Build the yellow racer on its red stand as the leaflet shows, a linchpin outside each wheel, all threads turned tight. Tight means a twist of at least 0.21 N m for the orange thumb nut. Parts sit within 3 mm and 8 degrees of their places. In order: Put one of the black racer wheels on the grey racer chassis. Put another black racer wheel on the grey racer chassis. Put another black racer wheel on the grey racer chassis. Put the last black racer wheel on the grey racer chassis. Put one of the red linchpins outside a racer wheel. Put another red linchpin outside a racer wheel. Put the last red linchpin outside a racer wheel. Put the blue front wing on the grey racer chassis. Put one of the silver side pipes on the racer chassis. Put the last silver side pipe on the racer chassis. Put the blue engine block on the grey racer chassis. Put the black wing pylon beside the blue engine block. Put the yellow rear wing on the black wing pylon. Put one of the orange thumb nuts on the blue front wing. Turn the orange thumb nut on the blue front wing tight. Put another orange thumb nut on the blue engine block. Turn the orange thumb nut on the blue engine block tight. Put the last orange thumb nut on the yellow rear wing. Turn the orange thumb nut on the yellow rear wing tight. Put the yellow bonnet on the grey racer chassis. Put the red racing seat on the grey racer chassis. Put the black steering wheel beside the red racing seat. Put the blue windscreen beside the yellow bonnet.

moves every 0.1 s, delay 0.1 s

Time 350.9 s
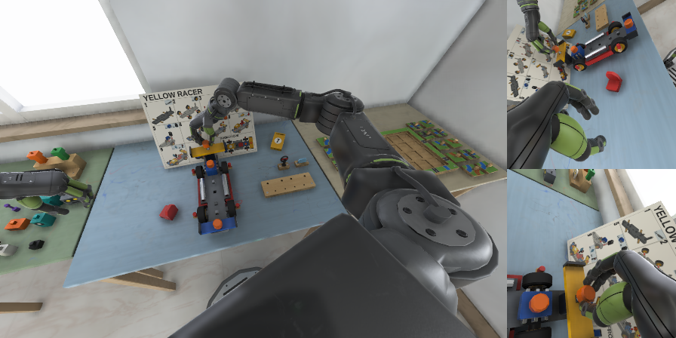C552 R457610369500600501404500529021t515530624i524566626m506565625r490543556l478542551e554563342 L385602300500600500415500447033t516477624i524430626m506429625r490459566l479461559e373556217

R503501501t500505499
R502504500t500504499i500498499m501497499r500500501l501500501
R501506499m501498499r500499502l501499502
R501506499t500504499
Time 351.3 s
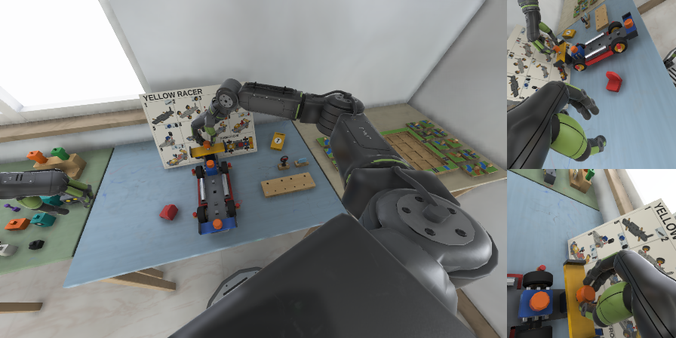C552 R457612369499600499404500529022t515528624i524566625m506565625r490543557l478542552e554564341 L385602300500600500415500447033t516477624i524430626m506429625r490459566l479461559e373556217

R501504499t500506498i499497499m500497499
Rt501508498i499496499m500496499
R501500499t501509498i499495499m499495499r499501499l500501499
Rt502512497i499494499m499493498r499501498
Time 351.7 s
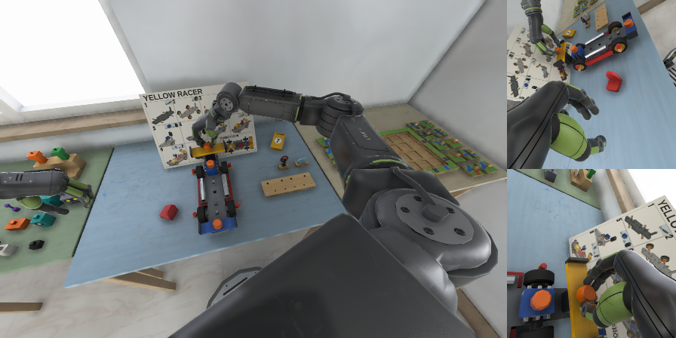C552 R458614369499600499404500529022t514529624i524566625m507565625r490542558l479541553e554564341 L385603300500600499415500447033t516477624i524430626m506429625r490459566l479461559e373556216

hold
Rt502511498m500494498l500500499
Rt502509498m500495498
Rt501508498i499496498m500496498
Rt501506499i499497499m500497499
Rt501505499
Rr500500501l501500501
Rt502506498
R501499499500503500500t502508498i500495499m500496498
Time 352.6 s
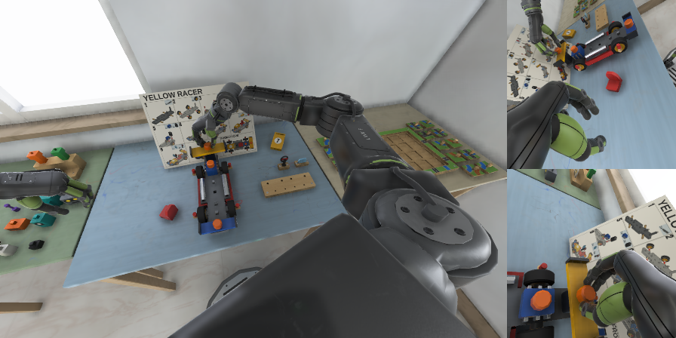C552 R458614369499600499404500529022t514529624i523566625m506565625r490543557l478541552e554564341 L385602300500600500415500447033t516477624i524430626m506429625r490459566l479461559e373556216

R501500498500516499500t502512496i499493498m500493497
R501501498500531497500t502513496r500500499l500500499
R501501498499540498500i499493498
R501501498500544499500t502512497
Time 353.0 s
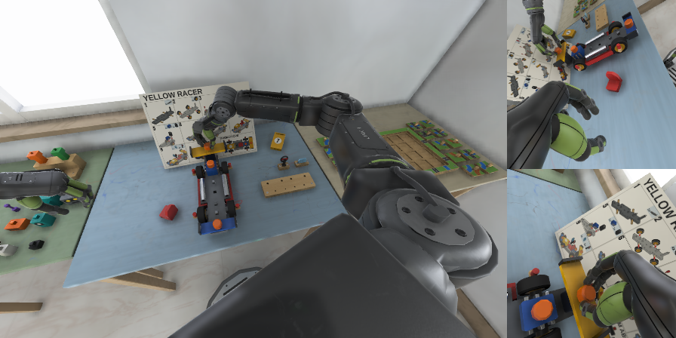C552 R458614369501600499424502565021t514530624i524566625m506565625r490543557l478541551e552564342 L385602300500600500415500447033t516477624i524430626m506429625r490459566l479461559e373556217

R501501498500547499500
R501501499500552499500
R501501500501556499500e453504497
R501500500501558499500
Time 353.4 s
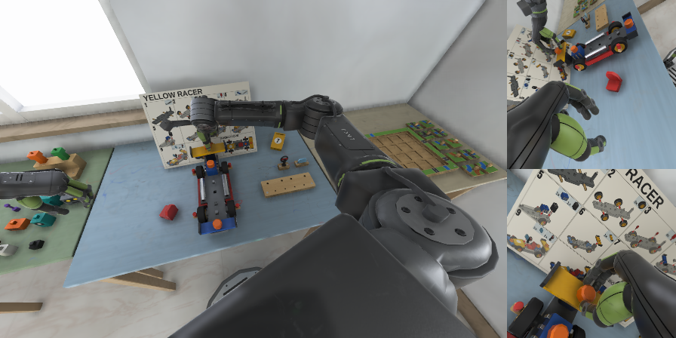C552 R458614369501600499491501600021t514530624i524566625m506564625r490542556l478541551e537566341 L385602300500600500415500447033t516477624i524430626m506429625r490459566l479461559e373556217

R501500500501555499500
R501500500501549499500e453504487
R502500500500536499500e466497490
R502499500500517500500t503514496r500501499
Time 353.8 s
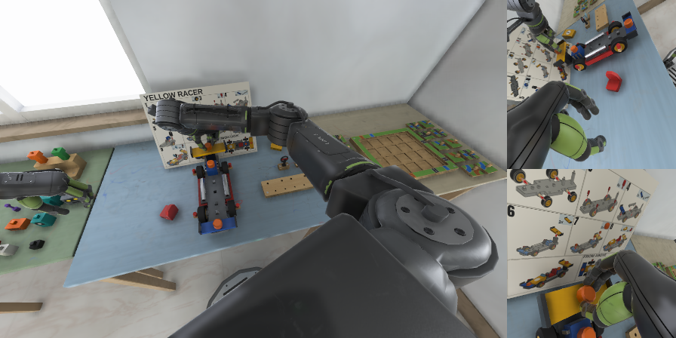C552 R458614368501600499558500581021t514529624i524565625m506564625r490542556l478541551e519567337 L385603300500600500415500447033t516477624i524430626m506429625r490459566l479461559e373557217

hold
hold
hold
Rt501508498i499496499m500497499
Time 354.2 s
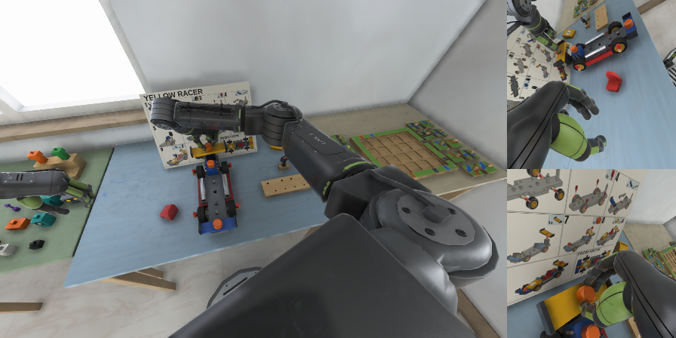C552 R458614368501600499561500579023t515528624i524565625m506564625r490543556l478541551e518566337 L385603300500600500415500447033t516477624i524430626m506429625r490459566l479461559e373556217

Rt500501500i500499500m500499500
Rt500498500i500502500m500502500
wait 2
Ri500499500
R501499499500493500500t500498500i500502500m500503500
R500498499499477500500t500497500
R501498499499463501500r500500501e533493511
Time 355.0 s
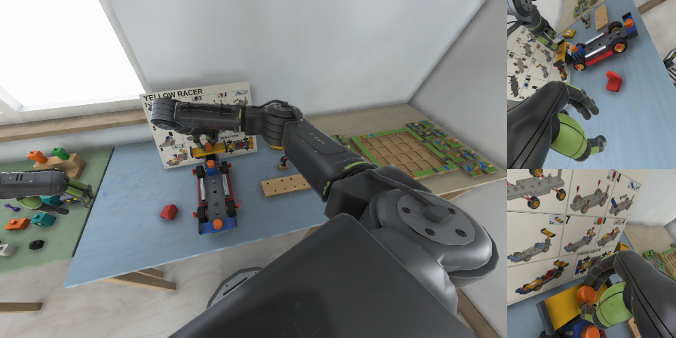C552 R458614368501600499553500585027t514525624i524568625m506568625r490543556l478541551e522566338 L385603300500600500415500447033t516477624i524430626m506429625r490459566l479461559e373556217

R502497499500454501500i500502500m500502500r500499502l501498503
R502498498500450501500r500498506l501498506
R502498498499449500500r500499503
R502498499499448500500r500499506l500500502e542497502
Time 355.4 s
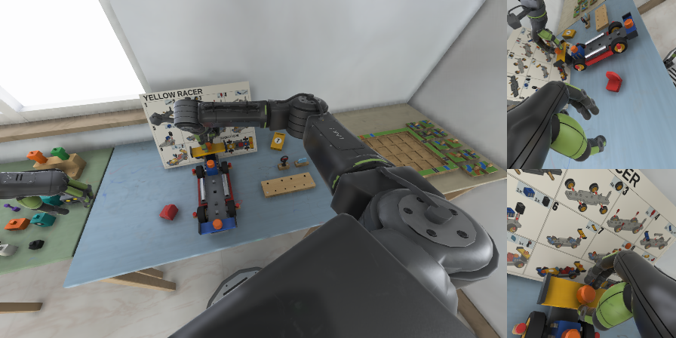C552 R457613368501600499486501599032t514523624i524570625m506570625r490542560l479539555e541564342 L385602300500600500415500447033t516477624i524430626m506429625r490459566l479461559e373556217

R502498500500448501500r500499505l500500502
R502497500500451502500i500501501m501501501r500498503e528493500
R501497501500456502500r500500502
R501496501500460501500r500500501l500500502
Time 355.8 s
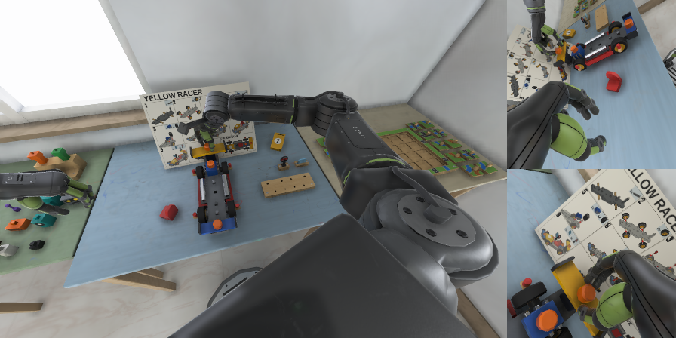C552 R458613369503600499421502561033t514523624i524571625m506571625r490540565l478539558e553561342 L385602300500600499415500447033t516477624i524430626m506429625r490459566l479461559e373557217

R501497501500461501500
R500498501499462501500
R500498501500462500500l501500500
R501498501500459500500
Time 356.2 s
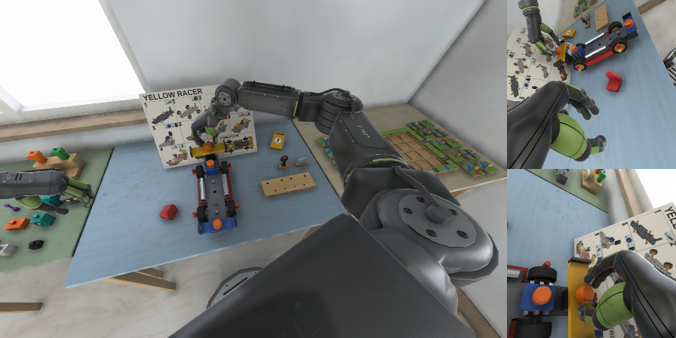C552 R458612369502600499400502506033t514523624i524571626m507571626r490540566l478539560e550563342 L385602300500600500415500447033t516477624i524430626m506429625r490459566l479461559e373556217

R501497501500456500500
R500497500500457500500t501500500e455497498
R500497500501461500500
R500498499501475500500
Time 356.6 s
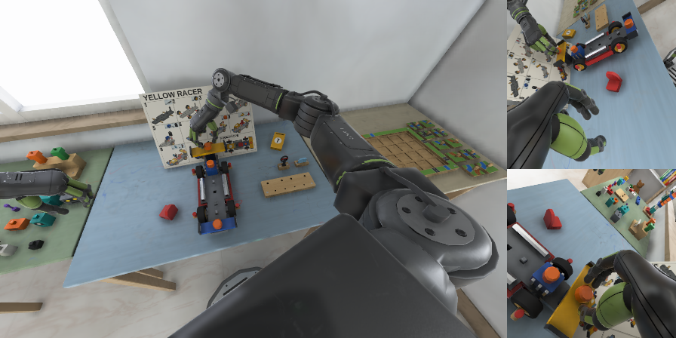C552 R458612369502600499417501445033t515523624i524571626m507571626r490540566l479539559e532563341 L385602300500600500415500447033t516477624i524430626m506429625r490459566l479461559e373556216

R501499499500491500500
hold
hold
hold
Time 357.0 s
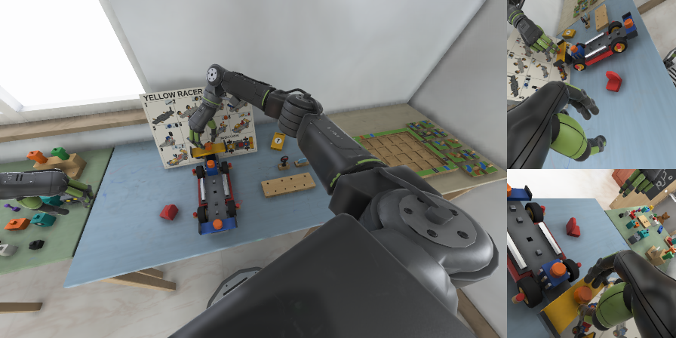C552 R458611369502600499426501433033t515523624i524571626m507571626r490540566l479539559e529563341 L385603300500600500415500447033t516477624i524430626m506429625r490459566l479461559e373556216

hold
hold
R501500500
hold
hold
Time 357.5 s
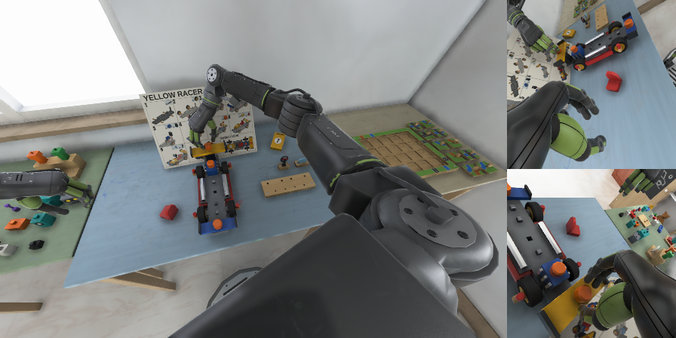C552 R458612369502600499426501433033t515523624i524571626m507571626r490540566l479539559e529563340 L385603300500600500415500447033t516477624i524430626m506429625r490459566l479461559e373556216

hold
R502502498500499500500t500502500i500497500m500498500
R502504497500499501500t500506499i499495499m499496499r500500499l500500499
R502504498t500502500i500498500m500498500r499500500l500499500
R502504499t500506499i500496499m500497499r500500499l500500499
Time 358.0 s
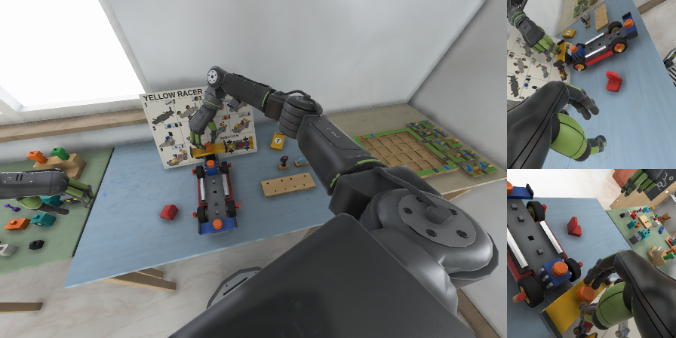C552 R458613369501600499426500432026t515527624i524568625m506568625r490540566l479539559e530564340 L385603300500600500415500447033t516477624i524430626m506429625r490459566l479461559e373556216

Rt501509498i499495499m500495499r500500497l500500497
Rt501511497i499493498m500494498l501500497
Rt501507498i499495499m500496499r500500497l501501497
R502499500500502500500t500506499r500500497l501501498
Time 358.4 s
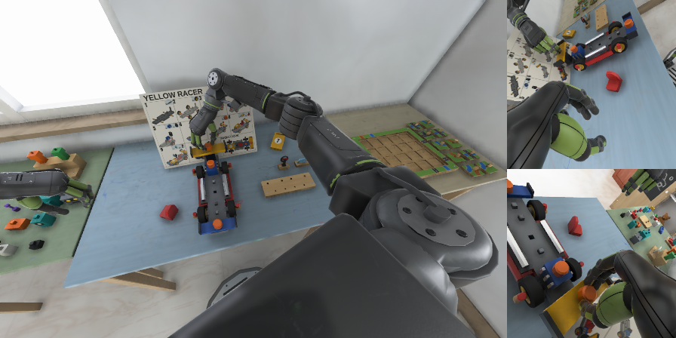C552 R458614369501600499426500433022t515530623i524566625m506567625r490540562l479539556e530564340 L385603300500600500415500447033t516477624i524430626m506429625r490459566l479461559e373556217

R502499500500516500500l500501498
R502500500500531500500r500500497l500500498e536502505
R502500500500540500500t501507498m500495499l500500498
R502500499500544500500t501509497i499494498m499494498r500501497l500501498
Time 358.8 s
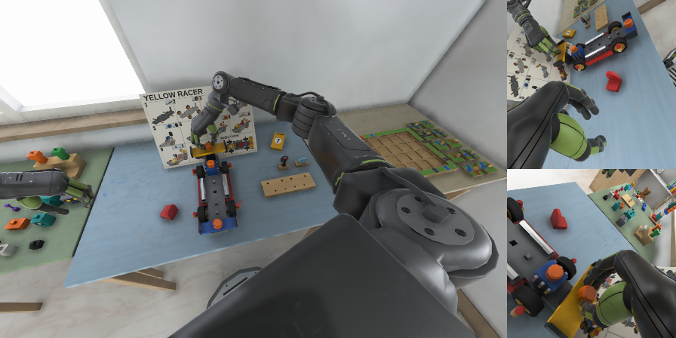C552 R458614369502600499406502467022t515530624i524566625m507567625r490540559l479540553e543565342 L385602300500600500415500447033t516477624i524430626m506429625r490459566l479461559e373556217

R502500499500543501500t501510497i499493498l500501498
R501500499500540501500
R501500499500539500500m500494498r500501499l500501499
R501500499500538500500
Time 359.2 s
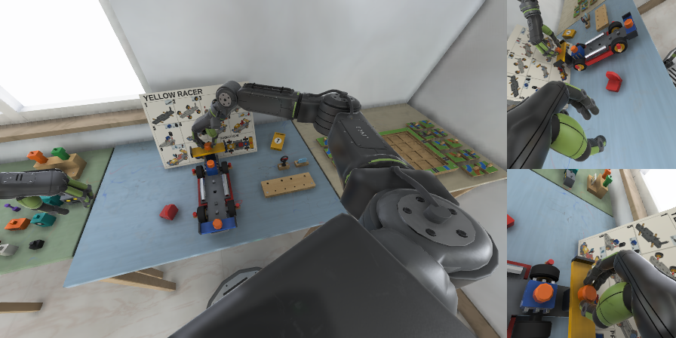C552 R458614369502600499404502529021t515530623i524566625m506566625r490541557l478541551e553562342 L385602300500600500415500447033t516477624i524430626m506429625r490459566l479461559e373556217

R501500499500538500500r500501499
R501501499499540500500
R501501499499544500500
R501501499500548499500r499501499
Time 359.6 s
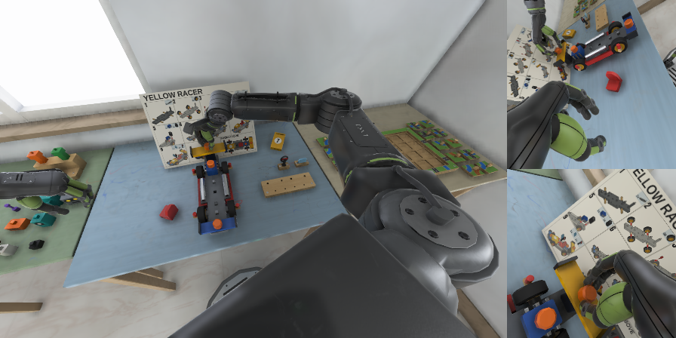C552 R457614369501600499439502579021t515530623i524566625m506566625r490542556l478542551e550561342 L385602300500600500415500447033t516477624i524430626m506429625r490459566l479461559e373556217

R500501499500551499500
R500500500500552499500
R501500500500552499500e452503494
R501500500500550499500
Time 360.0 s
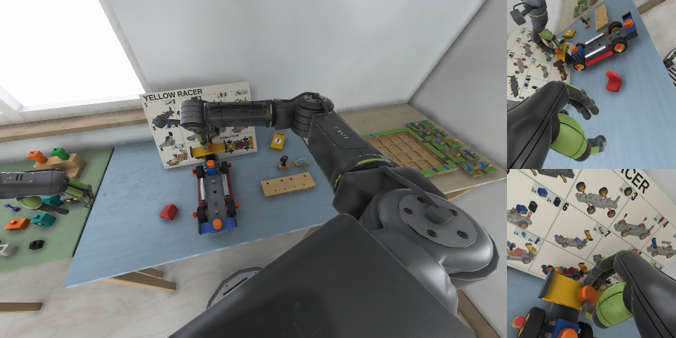C552 R457614369500600499513501599021t515529623i523565625m506566624r490543556l478542551e532563341 L385602300500600500415500447033t516477624i524430626m506429625r490459566l479461559e373556217

R501499500500545500500
R501499499500535500500t501507498i500497499m500497499
R501499499500518500500t500502500i500499500m500499500
R501499499500500500500t500499500i500502500m500501500
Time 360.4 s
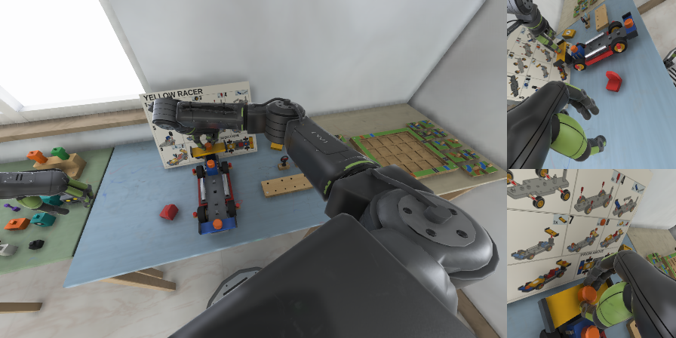C552 R457614368500600499560501580022t514529623i524565625m506566625r489543556l478542551e519565337 L385602300500600499415500447033t516477624i524430626m506429625r490459566l479461559e373556217

R502499499500482500500t500497500i500503500m500503500e514494506
R502499499500467500500
R502500499500456500500
R502500499499450500500t500498500i500501500m500501500r500499502l500499502
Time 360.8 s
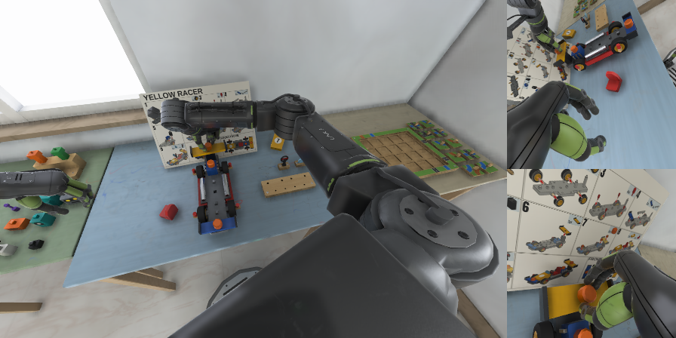C552 R457614369501600499519501598028t514526623i524568625m506569625r489543556l478542551e530563341 L385602300500600500415500447033t516477624i524430626m506429625r490459566l479461559e373556217

R502499499499448500500i500502500m500501500r500499503l500499503e545495506
R502499499500448501500t501498501r500498507l501498506
R502498500500450501500t501498501l501499504
R502499500500452501500i500501501m500501501r500500503l500500502e530496499
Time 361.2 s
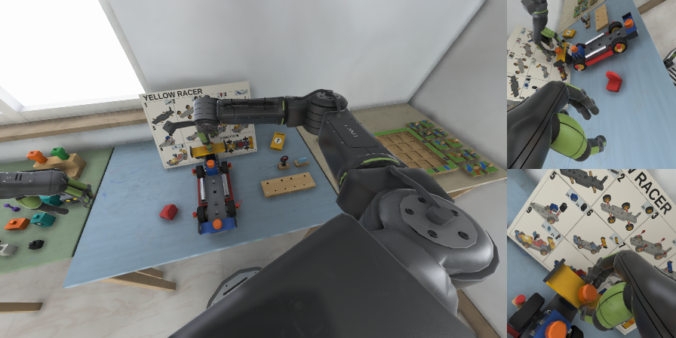C552 R458614369503600499444502583031t515524624i524570625m506570625r490540562l478540556e548562342 L385602300500600500415500447033t516477624i524430626m506429625r490459566l479461559e373556217

R501498501500456502500r500500502l500500502e518491500
R501497501500460502500r500500502
R501498501499462501500
R501498501499462501500r500500502l501500501
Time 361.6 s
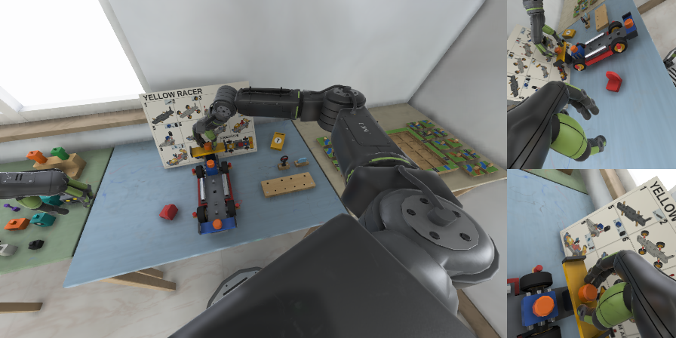C552 R458614369503600499406503533033t515523624i524571626m506571626r490540564l478540558e553560342 L385602300500600500415500447033t516477624i524430626m506429625r490459566l479461559e373556217

R500498501500462501500
R500498501501460501500
R501498500501457501500l500499501
R501499500500456500500t500502499i500498499m500498499
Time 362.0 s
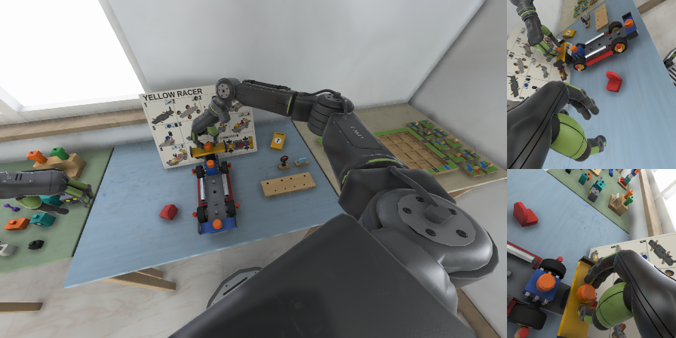C552 R458614369502600499404501472033t515523624i524571626m506571626r490540566l479540559e545564342 L385602300500600500415500447033t516477624i524430626m506429625r490459566l479461559e373556217

R500499500500459500500t500507499i499495499m500496499r500500499l500500499
R500498499500469500500t500504500i500495500m500495500r501500500l501500500
R501498499501484500500i500499500m500496500
R502499499t500502501i500502500m500496500r500500501l500500501
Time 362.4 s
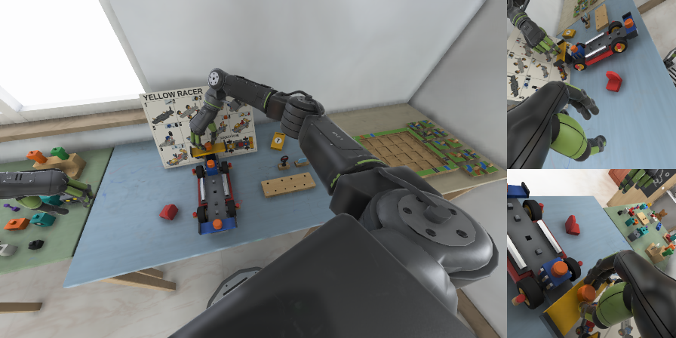C552 R458614369501600498426500432025t515527624i524567625m506566625r491540566l479539559e530564340 L385602300500600500415500447033t516477624i524430626m506429625r490459566l479461559e373556216

Rt500502500i500498500m500499500
Rt500506498i500495499m500497498r499500498l500500498
Rt501506498m500496498r500500497
R502499500500508500500t501507498i499495499m500495498r500500497l501500497
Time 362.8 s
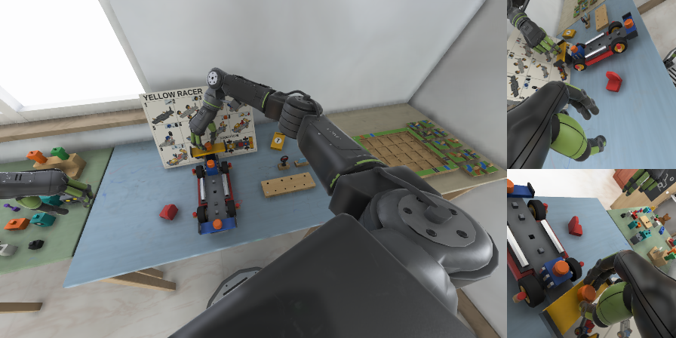C552 R458614369501600499426500432022t515529624i524566625m506566625r490540564l479539558e530564340 L385602300500600500415500447033t516477624i524430626m506429625r490459566l479461559e373556216

R502499500500523500500r500500497l501501497
R502500499500535500500t501508498i499495499m500495498r500500497
R502500499500542500500t501510497i499494498m500494498r500500497l500500498e542499502
R502500499500544501500t501511497m500493498r500500497l500500498
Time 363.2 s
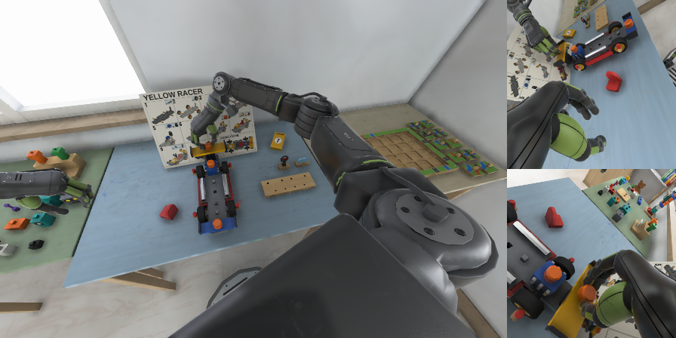C552 R458614369503600499404502473021t515529624i524566625m506566625r490540561l479540555e545565342 L385602300500600500415500447033t516477624i524430626m506429625r490459566l479461559e373556217

R502500499500542501500t502511497i499493498l500500498
R501500499500539501500r500501497l500501498
R501500498500538500500l500501498
R501500498500538500500i499494499
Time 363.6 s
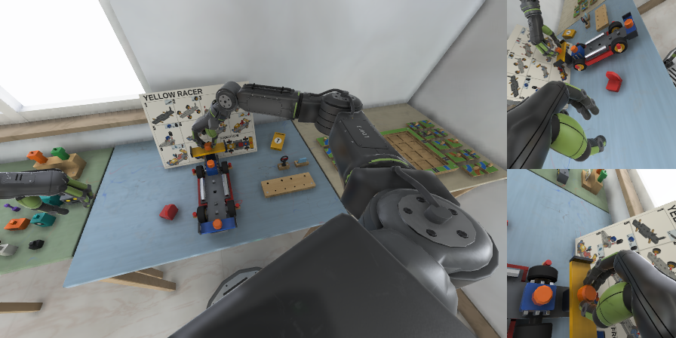C552 R458614369502600499406502534021t515530624i524566625m507565625r490541557l478541552e554561342 L385602300500600500415500447033t516477624i524430626m506429625r490459566l479461559e373556217

R501500498500538500500
R500501498499542499500r500501499l500501499
R500501498499546499500
R500501498500549499500
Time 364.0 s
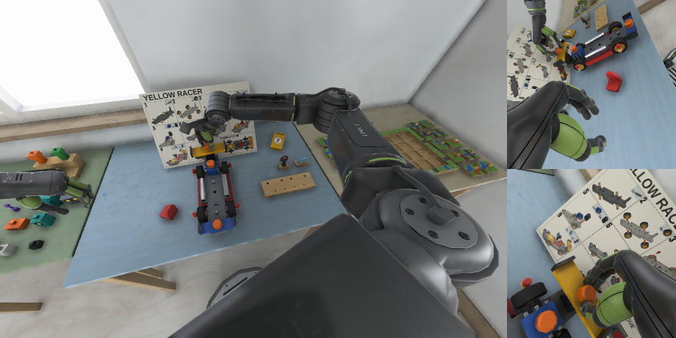C552 R458614369501600498446502584021t515530624i524566625m507565625r490542556l478542551e548561342 L385602300500600500415500447033t516477624i524430626m506429625r490459566l479461559e373556217

R500501499500551499500r499502499
R500500499500552499500
R500500499500552499500e450504492
R500500499500548499500
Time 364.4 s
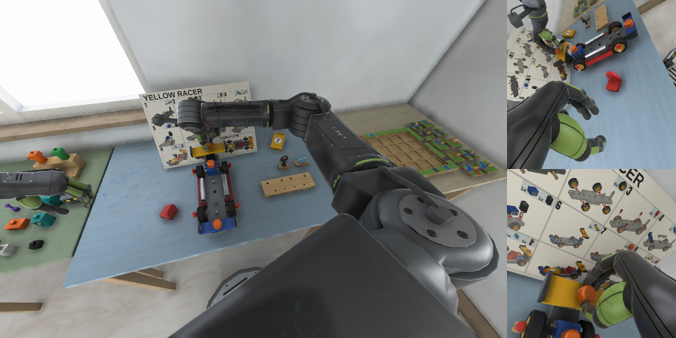C552 R457614369500600499521501598021t515529624i524565625m507565625r490543556l478542551e530564341 L385603300500600500415500447033t516477624i524430626m506429625r490459566l479461559e373557217

R500499499500542499500
R500499499500529499500t503513497
R501499499500512500500
R501499499
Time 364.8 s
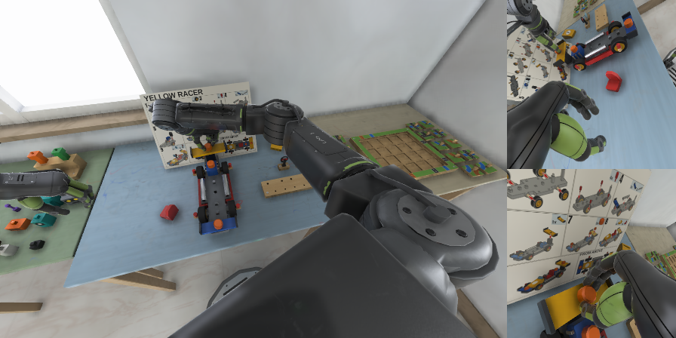C552 R457614368500600499560500580021t514529624i524565625m507565625r490543556l478542551e519566337 L385603300500600499415500447033t516477624i524430626m506429625r490459566l479461559e373557217

Rt503508498i499497499m499496498
hold
Rt501504499i500498499m500498499
Rt499499500i501500500m501501500
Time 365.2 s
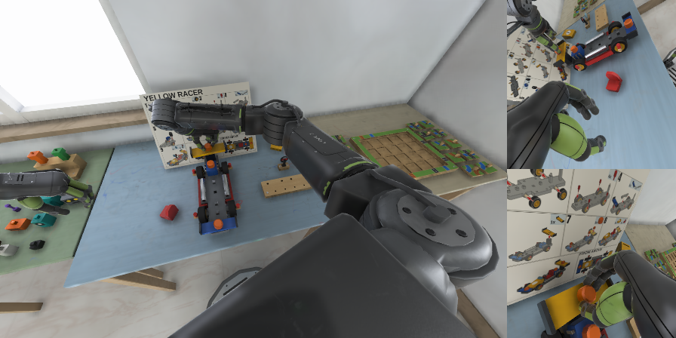C552 R457614368500600499560501580022t515529624i524566625m506565625r490543556l478542551e518566337 L385603300500600500415500447033t516477624i524430626m506429625r490459566l479461559e373557217

R501499500500491500500t499497500i500502500m501503500
R501498500500477499500t500496500i500504500m500504500e518495507
R502498499500464499500
R503499499500454500500t500498500m500502500r500499502l500499501e542493511
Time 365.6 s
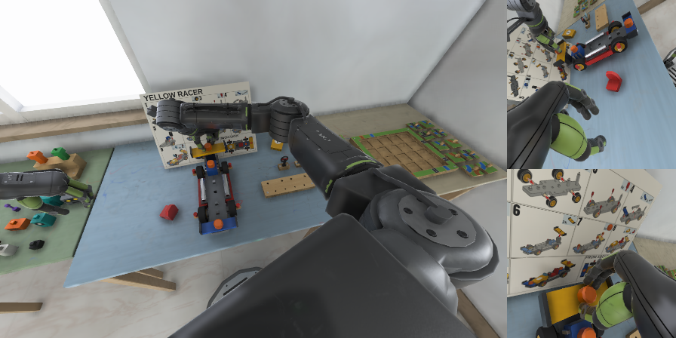C552 R457614369502600499531500595030t515525624i524569625m506569625r490543556l478542551e526564340 L385603300500600499415500447033t516477624i524430626m506429625r490459566l479461559e373556217

R503499500500449500500t500498500r500498504l500498504
R503500499499449500500i499501500r501497505l501497504
R502500499499449500500r500499506l501499505e541497502
R501499499499448501500
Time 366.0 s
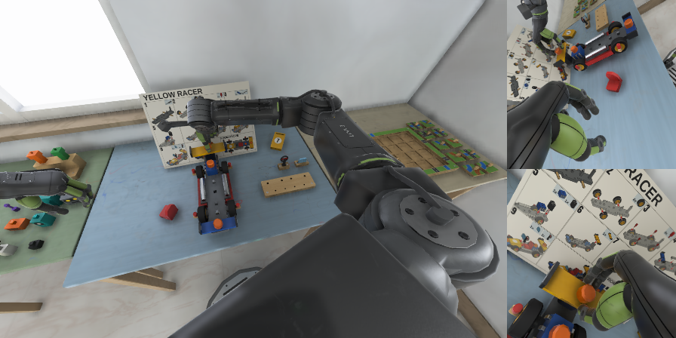C552 R457614369503600500455502589032t515523624i524571625m507570625r490540561l478539555e545562342 L385602300500600500415500447033t516477624i524430626m506429625r490459566l479461559e373556217

R501498500499452501500r500501503l500500503e528493499
R502499501499458502500r500500502
R501498501500461502500r500500502l500500502
R501499501500463501500
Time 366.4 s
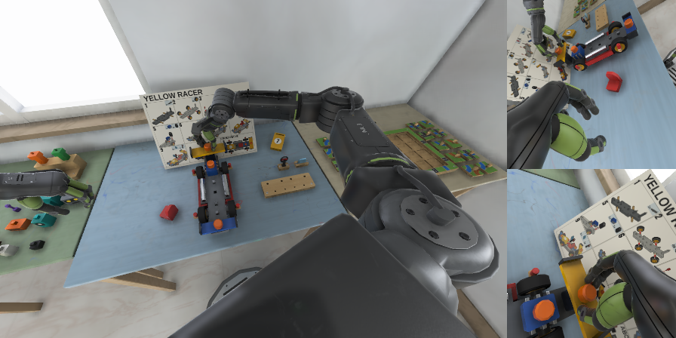C552 R458615369503600500409502541033t515523624i523571625m507570625r490541565l478539559e553561342 L385603300500600500415500447033t516477624i524430626m506429625r490459566l479461559e373557217

R501499501499463500500r500499501l501500501
R501499500499462500500
R501498501500460501500
R501499500500458501500t500501500i500499500m500499500
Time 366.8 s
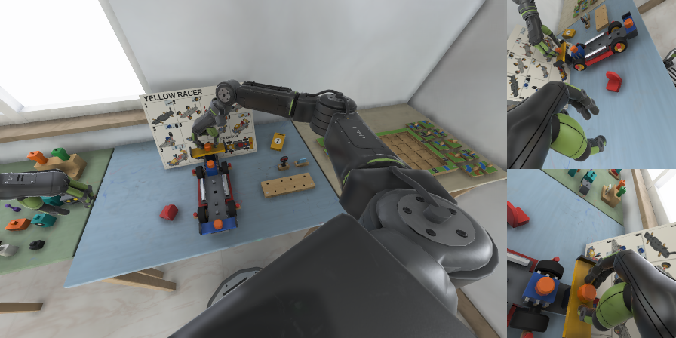C552 R458615369502600499401502483033t515523624i523571625m507570625r490540566l479539560e547564342 L385603300500600500415500447033t516477624i524430626m506429625r490459566l479461559e373557217

R501499500500458500500t500502500
R501499499501461500500t501507499i500497499m500497499r500500498l500500498
R501498499501473500500t501511498i500495499m500495499r500500497l500500497
R501498499500489500500t501511497i500495499m500495498r500500497l501500497
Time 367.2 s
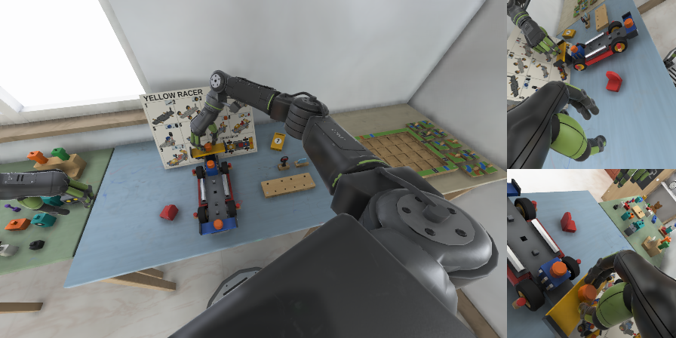C552 R458615369502600499425501434024t516529623i523568624m507568624r490540564l479539558e531564340 L385603300500600499415500447033t516477624i524430626m506429625r490459566l479461559e373557216

Rm500496499r500500497l501501497
Rt500507499i499496500m500495499r500500497
R502499499501512500500r500500497l500500498
R501499499501527500500i499495499r500500497l500500498
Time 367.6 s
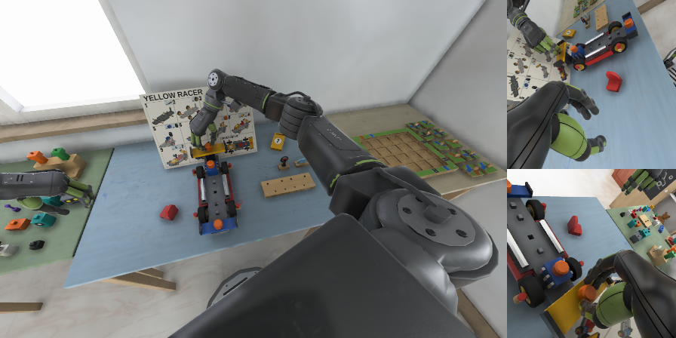C552 R458615369502600499421501439022t515530623i523567625m507567625r490540560l479540555e533565341 L385603300500600500415500447033t516477624i524430626m506429625r490459566l479461559e373557216

R502499500500537500500t501510498i500494499m499494499l500500498e539501504
R502500500500542500500t501511497m499493498r500501498l500501498
R501500499500543501500r500501498
R501500499500540501500t501511497i499493498m500492498l500501499
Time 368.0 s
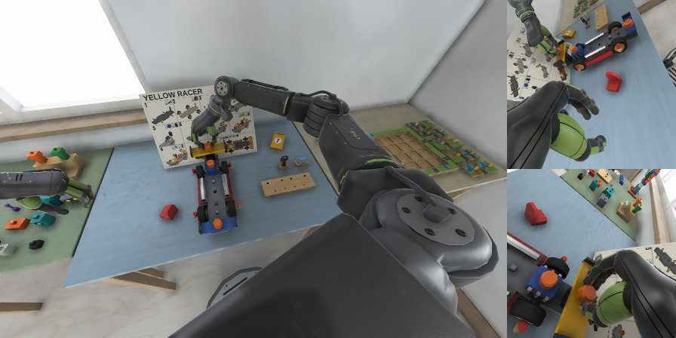C552 R458614369503600499400502495021t515530624i524566625m506567625r490541558l479541552e549564342 L385602300500600500415500447033t516477624i524430626m506429625r490459566l479461559e373556217

R501500499500537501500t502511497m500493498r500501499l500501499
R501500499500537500500
R501500499500538500500
R500500499500539500500r499501499
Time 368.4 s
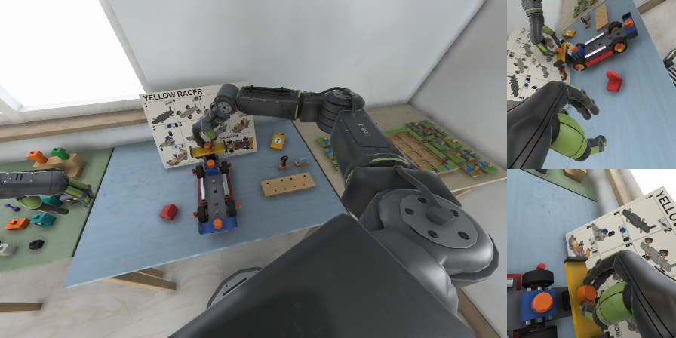C552 R458614369502600500413502550021t515530624i524566625m506566625r490541557l478542551e553561342 L385602300500600500415500447033t516477624i524430626m506429625r490459566l479461559e373556217

R500501499500543500500
R500501499500549500500
R500500499500552500500
R500500500500552499500
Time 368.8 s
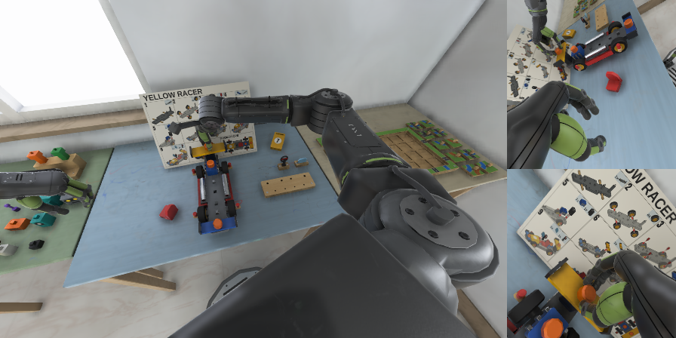C552 R457614369501600499468501595021t515530624i524566625m506566625r490542556l478542551e543562342 L385602300500600500415500447033t516477624i524430626m506429625r490459566l479461559e373556217

R500500500500552499500e452502495
R500500500500552500500
R501499500500547500500
R501499500500540500500t502511497i499496499m500495498r500501500
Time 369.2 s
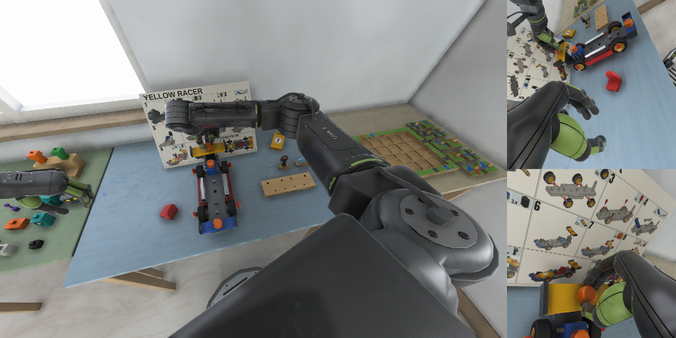C552 R457613369500600500542500591021t515529624i524565625m506566625r490542556l478542551e524564339 L385602300500600500415500447033t516477624i524430626m506429625r490459566l479461559e373556217

R501499500500526499500t501505499i499498500m500498499
R501499499500509499500t500499500i500501500m500501500r500499500
R502499499500489500500t501497500i500503500m500503500r500499500
R502499499499472500500t501496500i500504500m500503500e524494509
